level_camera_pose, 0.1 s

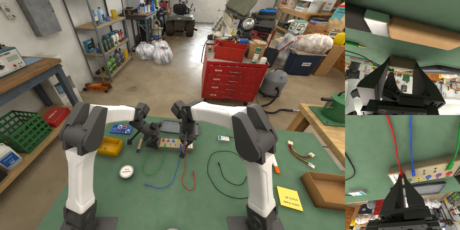R 69 610 467, 3 96 28, -100 0 9, 7. L -84 640 505, 69 72 -5, 6 0 100, 60. Camera 654, 0 66 76, 100 0 0
R517653367503596528400500509007 L479660376569572495506500600060

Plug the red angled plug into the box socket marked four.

R517652367503596529400500509002 L479660376569572496506500600050
